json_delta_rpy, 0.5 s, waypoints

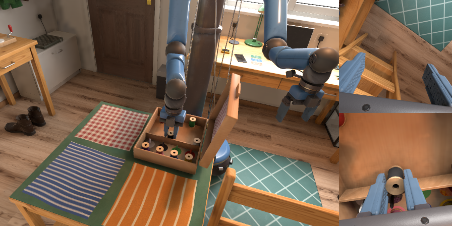R 512 -280 825, 0 0 -100, 39 92 0, 28. L 622 141 995, 0 0 -100, 0 100 0, 94. Base. Camera 1171 -422 1465, -77 15 -62, 13 99 8

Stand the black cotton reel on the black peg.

{"right": {"position": {"x": 5.2, "y": -5.0, "z": 57.3}, "grip": 0.19}, "left": {"position": {"x": -0.2, "y": -0.1, "z": 0.1}}}
